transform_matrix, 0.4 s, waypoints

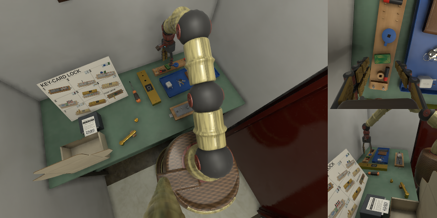R 769 20 82, 0 0 -100, -90 -43 0, 64. Base. Camera 32 171 931, 38 -6 -92, -17 -99 0
matrix: 0.430 -0.903 -0.004 0.769 -0.903 -0.430 0.005 0.020 -0.006 0.001 -1.000 0.082; gripper: 0.064
base: 0.000 0.000 0.000

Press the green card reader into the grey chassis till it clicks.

matrix: 0.430 -0.903 -0.003 0.768 -0.903 -0.430 0.005 0.019 -0.006 0.001 -1.000 0.036
